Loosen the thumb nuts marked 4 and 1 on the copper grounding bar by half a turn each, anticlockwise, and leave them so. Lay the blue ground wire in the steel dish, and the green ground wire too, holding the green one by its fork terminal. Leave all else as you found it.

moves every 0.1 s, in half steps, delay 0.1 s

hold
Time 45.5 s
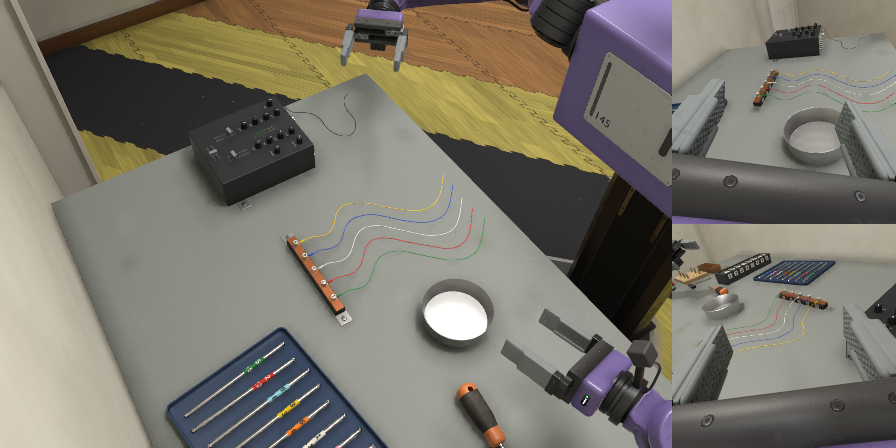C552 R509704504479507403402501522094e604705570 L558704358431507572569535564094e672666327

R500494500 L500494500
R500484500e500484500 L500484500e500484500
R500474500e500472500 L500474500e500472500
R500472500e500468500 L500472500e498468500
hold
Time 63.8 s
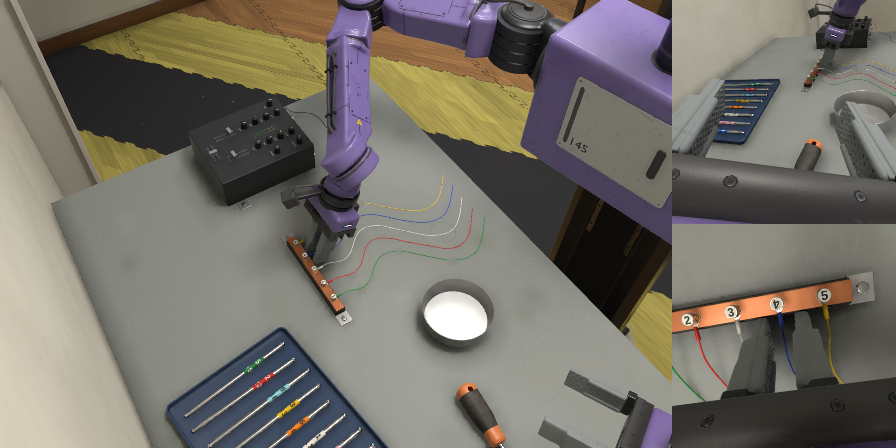C552 R482745419470594482449500586019e506674510 L562699330418507557555535576094e680661322

hold
hold
R502500502
R507500505
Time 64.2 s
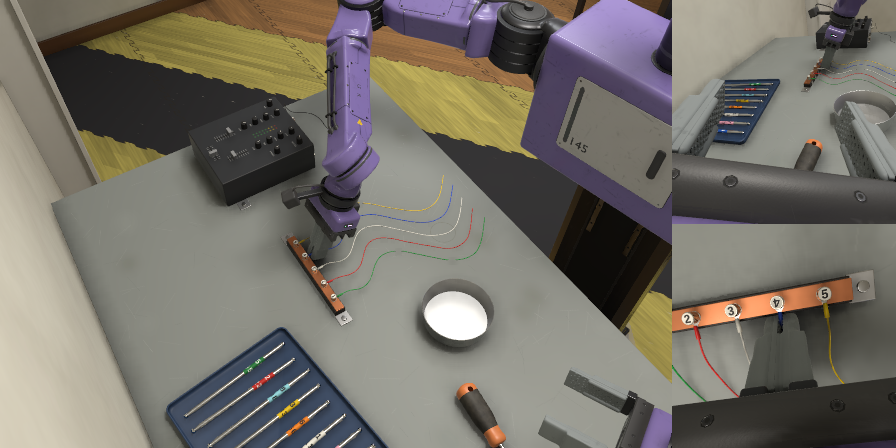C552 R482745419470594482449500586002e506674510 L562699330418507557555535576094e680661322

R513500508
R518500512
R520496512
R522486512
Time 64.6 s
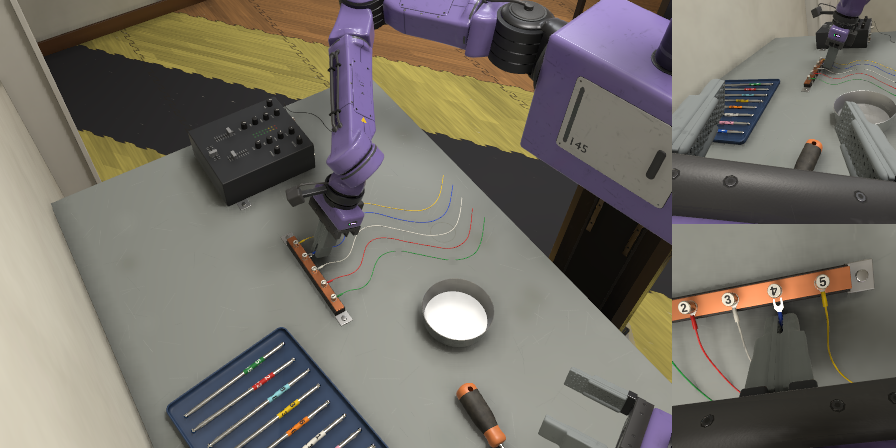C552 R485745421470594482449500586002e506674512 L562699330418507557555535576094e680661322

R520472512
R518456512
R513442508500498500500
R511426506
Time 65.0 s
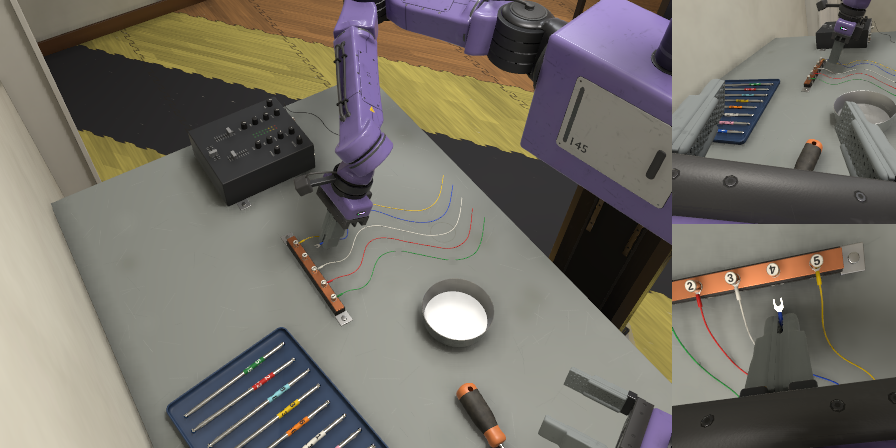C552 R488740423470594482449500586002e508673515 L562699330418507557555535576094e680661322

R509412504502494498500
R509400504502492498500
R513390506502488498500
R521382510500484498500
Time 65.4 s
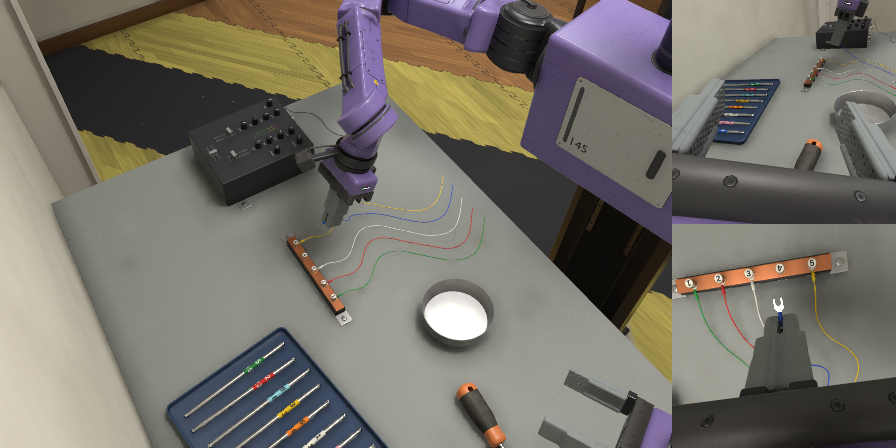C552 R490724424471594482446500584002e510670517 L562699330418507557555535576094e680661322

R528376513500480498500e510488514
R534374514502478498500
R538374515502476498500
R540372514502474498500
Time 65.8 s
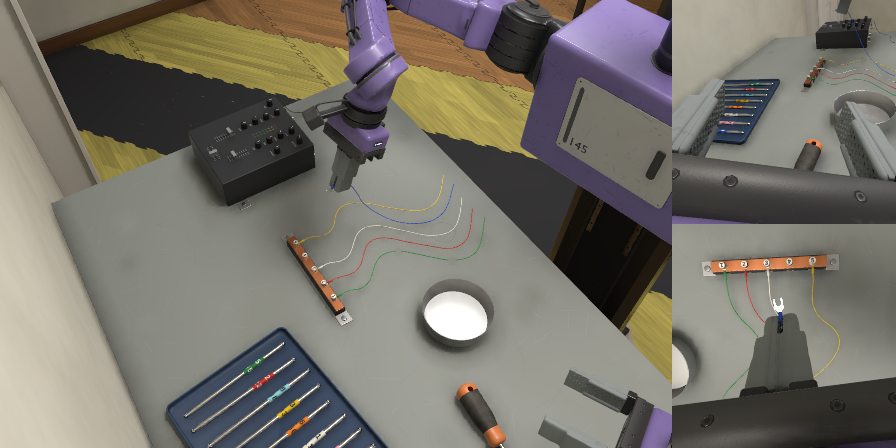C552 R494703426474594479437500577002e511667520 L562699330418507557555535576094e680661322

R542374514500474498500
R543378510500472500500
R541384508500472500500
R540390503500470500500
